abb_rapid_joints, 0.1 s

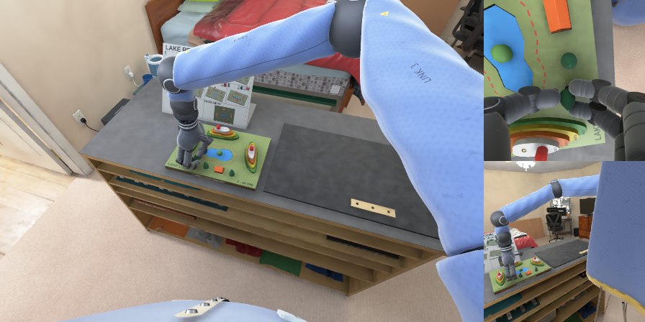R joints 96 -9 -111 89 -68 6 29, 635 289 38, 0 0 -100, -93 36 0, 9, tips 0 -16 158, 15 15 160, -15 16 160. Torso joints 766. Base. Camera 132 14 716, 61 12 -78, 20 -98 0
MoveAbsJ [95.6,-9.0,-111.2,88.5,-68.0,5.8,28.5], vmax, fine, tool0;
g_MoveTo 8.8;
Set_thumb [0.0,-16.3,157.8];
Set_index [15.2,14.6,159.9];
Set_middle [-15.2,15.5,159.9];
Set_torso [766.5];
Set_base [0.0,0.0,0.0];

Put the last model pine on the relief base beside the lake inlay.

MoveAbsJ [95.3,-8.6,-111.0,88.5,-67.7,6.1,28.2], vmax, fine, tool0;
g_MoveTo 4.9;
Set_thumb [0.0,-14.2,156.8];
Set_index [15.2,13.0,159.8];
Set_middle [-15.2,13.7,159.1];
